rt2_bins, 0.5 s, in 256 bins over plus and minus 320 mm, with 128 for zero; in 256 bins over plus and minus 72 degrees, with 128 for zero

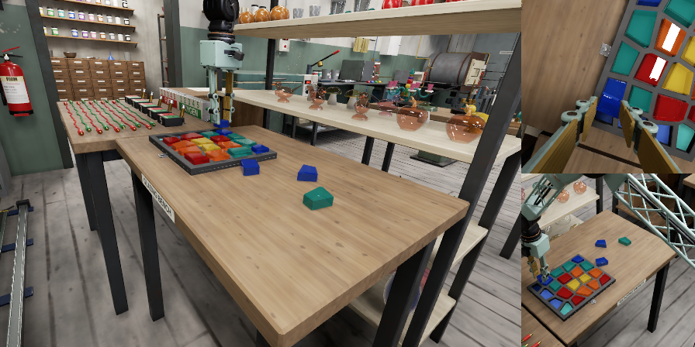R 872 222 880, 0 -2 -100, -97 -23 1, 42. Camera 384 -637 1073, 58 72 -38, 80 -60 6

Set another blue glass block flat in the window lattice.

0 128 140 120 128 129 132 207
